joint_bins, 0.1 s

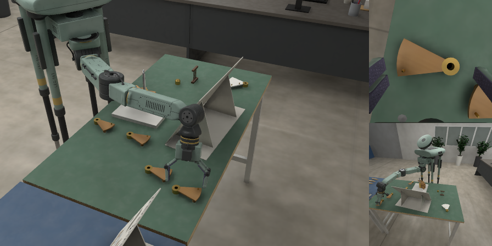R joints 14 96 -97 40 -101 84 -107, 982 -1 43, 24 -26 -93, -74 -68 0, 120. Torso joints 612. Base. Camera 1691 -551 947, -65 49 -58, 60 80 1

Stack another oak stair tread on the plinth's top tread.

128 128 128 128 128 128 128 255 128 128 128 128
